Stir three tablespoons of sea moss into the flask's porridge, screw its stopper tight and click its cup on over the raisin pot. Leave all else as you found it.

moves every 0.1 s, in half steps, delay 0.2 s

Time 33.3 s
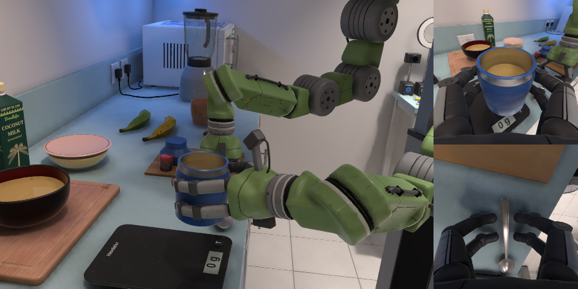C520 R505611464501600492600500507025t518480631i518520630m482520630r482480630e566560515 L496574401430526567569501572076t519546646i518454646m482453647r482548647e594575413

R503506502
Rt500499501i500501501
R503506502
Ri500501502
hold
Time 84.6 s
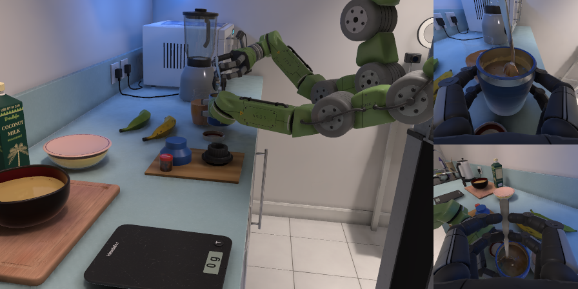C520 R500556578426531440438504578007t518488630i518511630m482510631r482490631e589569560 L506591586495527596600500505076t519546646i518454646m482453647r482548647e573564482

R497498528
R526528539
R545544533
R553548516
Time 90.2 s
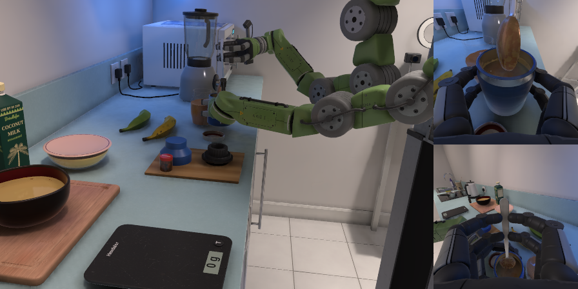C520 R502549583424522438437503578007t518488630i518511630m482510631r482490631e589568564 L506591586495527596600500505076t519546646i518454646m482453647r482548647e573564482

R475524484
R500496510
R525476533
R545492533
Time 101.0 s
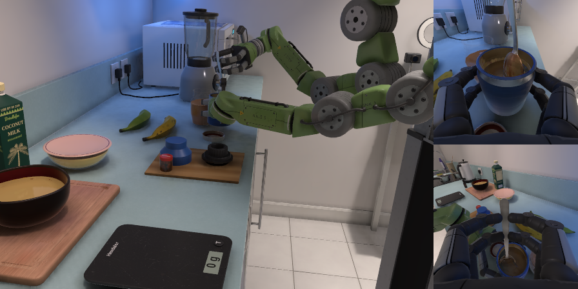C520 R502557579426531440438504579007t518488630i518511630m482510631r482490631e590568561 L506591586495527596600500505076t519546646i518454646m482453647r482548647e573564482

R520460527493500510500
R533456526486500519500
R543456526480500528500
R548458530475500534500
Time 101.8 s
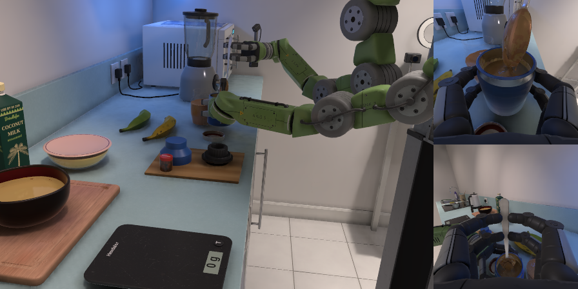C520 R513544592423487438437503578007t518488630i518511630m482510631r482490631e594571563 L506591586495527596600500505076t519546646i518454646m482453647r482548647e573564482

R522502514487500518500
hold
hold
R504498495
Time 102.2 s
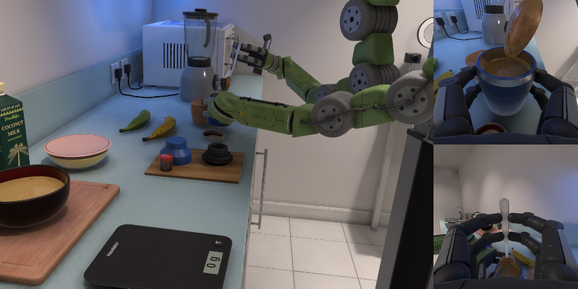C520 R518544596426469441437502578007t518488630i518511630m482510631r482490631e595574563 L506591586495527596600500505076t519546646i518454646m482453647r482548647e573564482

hold
hold
R504470498
R504446498
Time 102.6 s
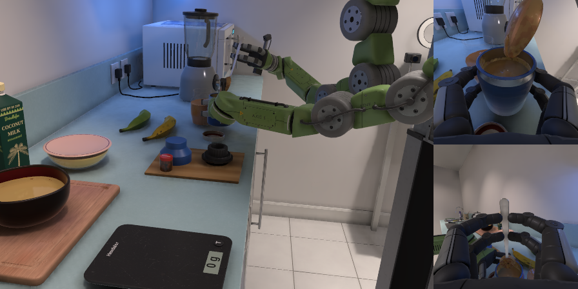C520 R518544596426469440437502578007t518488630i518511630m482510631r482490631e595574563 L506591586495527596600500505076t519546646i518454646m482453647r482548647e573564482

R504448498
hold
R504546498
R504602498
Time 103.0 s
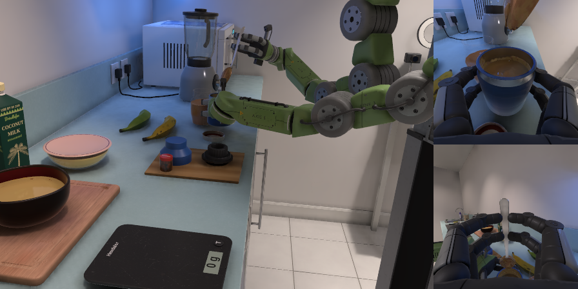C520 R518535596426470440437502577007t518488630i518511630m482510631r482490631e595572564 L506591586495527596600500505076t519546646i518454646m482453647r482548647e573564482

hold
R502498497
R504474495
R504480495
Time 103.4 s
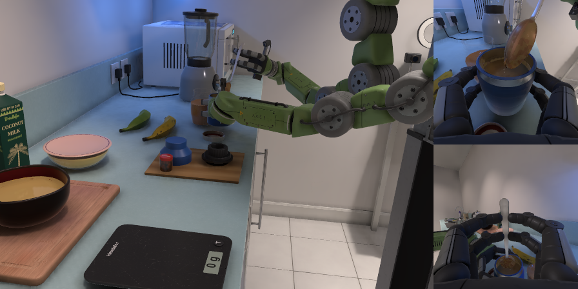C520 R518547596426469441437502578007t518488630i518511630m482510631r482490631e595575562 L506591587495527596600500505076t519546646i518454646m482453647r482548647e573564482

hold
hold
R503496500
hold
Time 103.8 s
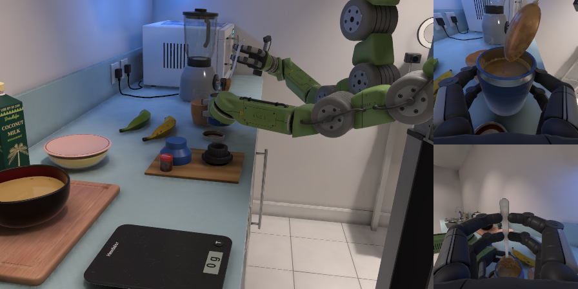C520 R518545596426470440437502578007t518488630i518511630m482510631r482490631e595575562 L506591586495527596600500505076t519546646i518454646m482453647r482548647e573564482

hold
R505498496
hold
hold
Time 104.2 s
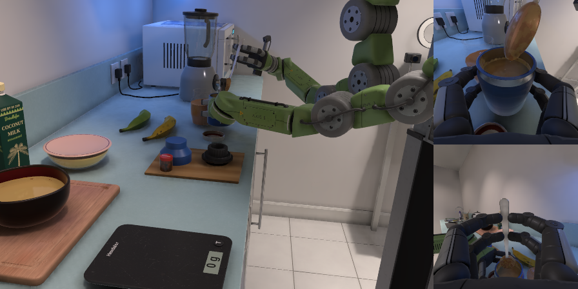C520 R518545596426470440437502577007t518488630i518511630m482510631r482490631e595574563 L506591586495527596600500505076t519546646i518454646m482453647r482548647e573564482

hold
hold
hold
hold
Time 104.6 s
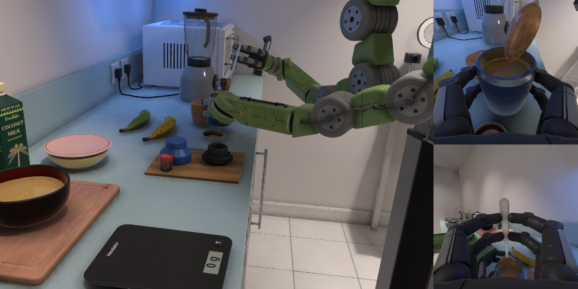C520 R518545596426470440437502578007t518488630i518511630m482510631r482490631e595575563 L506591586495527596600500505076t519546646i518454646m482453647r482548647e573564482

hold
R475480477516500477500
R444464454536498454500
R432468443543498445500
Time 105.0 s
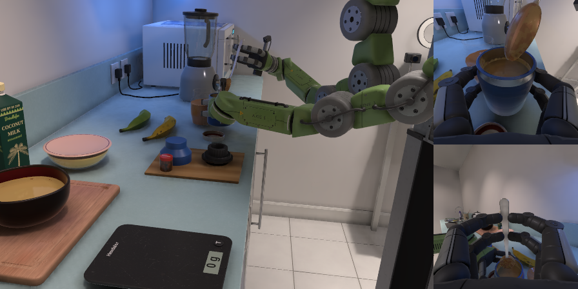C520 R517545595425472440437503577007t518488630i518511630m482510631r482490631e595575563 L506591586495527596600500505076t519546646i518454646m482453647r482548647e573564482

R429480441545500441500
R429494441546502440500
R429508441549502436500
R432524443551502436500
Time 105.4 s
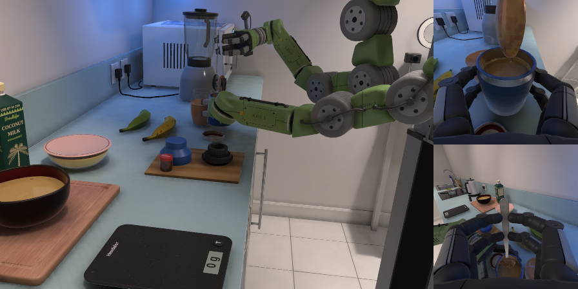C520 R502541583425524438437504578007t518488630i518511630m482510631r482490631e588566566 L506591586495527596600500505076t519546646i518454646m482453647r482548647e573564482

R439538448551500436500
R447552454551500436500
R455564460550502438500
R466572468549502439500
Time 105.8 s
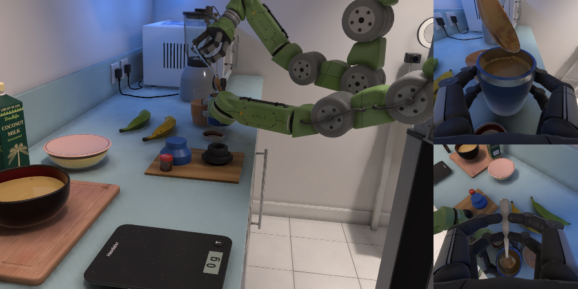C520 R486552571455580461439504579007t518488630i518511630m482510631r482490631e568547564 L506591586495527596600500506076t519546646i518454646m482453647r482548647e573564482

R478578476549500439500
R489578485546500444500
R499568492541500451500
R504526495527500470500
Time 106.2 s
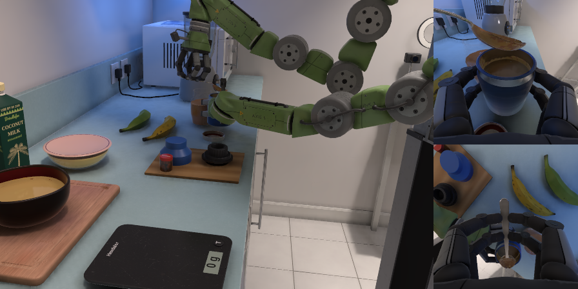C520 R481570567496600494441503580007t518488630i518511630m482510631r482490631e553536554 L506591586495527596600500506076t519546646i518454646m482453647r482548647e573564482

R505486496
R508496499
R508520499
R504504498
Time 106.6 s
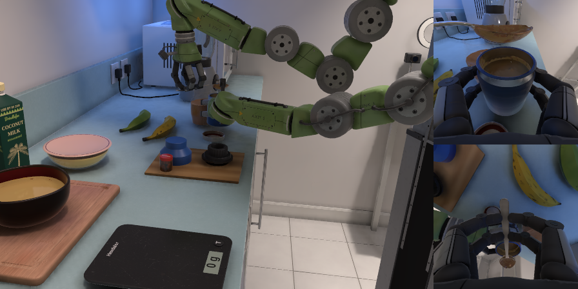C520 R481572567509599505441501581007t518488630i518511630m482510631r482490631e549531551 L506591586495527596600500505076t519546646i518454646m482453647r482548647e573564482

R501476496
R502492497
R504520498
R504502498
